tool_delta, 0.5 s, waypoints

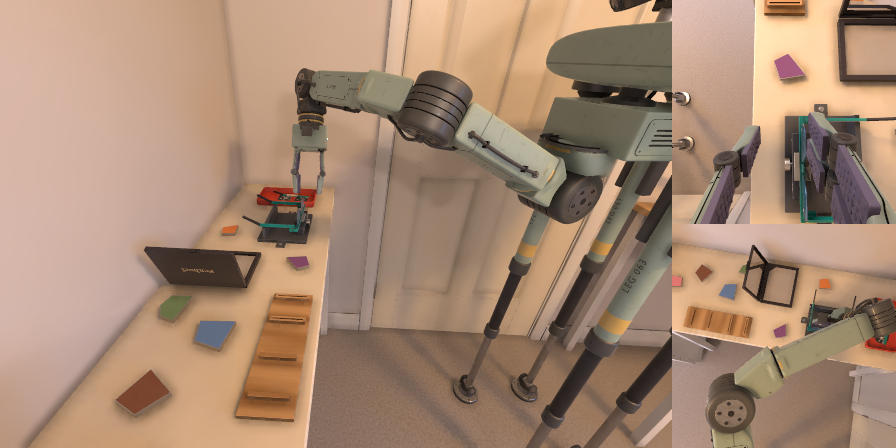R -60 290 715, -2 91 -41, -100 0 5, 43. Base. Camera 440, 2 48 87, 100 -3 0

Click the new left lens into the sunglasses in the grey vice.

R518469472501481500529 B500500500
